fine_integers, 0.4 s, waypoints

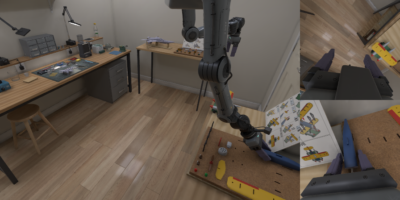R 413 -341 873, 67 -38 -64, -53 -85 -5, 49. L 448 383 1144, 0 0 -100, 0 -100 0, 94. Base. Camera -165 -885 1534, 1 84 -55, 100 0 1
41335,-34143,87286,25765,-7633,12214,4854,44832,38302,114437,-31410,0,-1,9400,0,0,0

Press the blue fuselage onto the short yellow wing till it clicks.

41292,-34144,86880,25775,-7634,12175,4854,44843,38292,114440,-31416,-4,1,9400,-6,-6,2
